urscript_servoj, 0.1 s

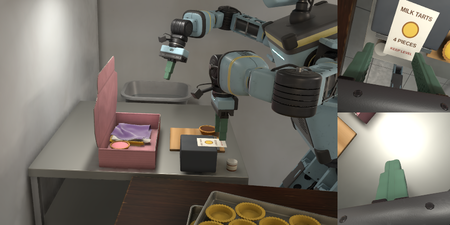R joints 131 49 -106 104 101 -60 -2, 546 -186 174, 25 34 -91, 82 -57 1, 0. L joints 121 60 -96 132 93 -88 78, 367 246 118, -2 1 -100, 10 -99 -1, 57. Torso joints 433. Base. Camera 509 1333 580, 2 -94 -35, -100 -3 3
servoj([2.2903, 0.8568, -1.8422, 1.8187, 1.7617, -1.0513, -0.0382]) # right
rq_move(255) # right
servoj([2.1106, 1.0506, -1.6839, 2.3061, 1.6311, -1.5421, 1.3529]) # left
rq_move(122) # left
set_torso([0.433])
set_base([0.000, 0.000, 0.0000])

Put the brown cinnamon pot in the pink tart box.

servoj([2.2873, 0.8560, -1.8440, 1.8182, 1.7602, -1.0495, -0.0379]) # right
servoj([2.1130, 1.1132, -1.7190, 2.3749, 1.6434, -1.5268, 1.3000]) # left
set_torso([0.434])
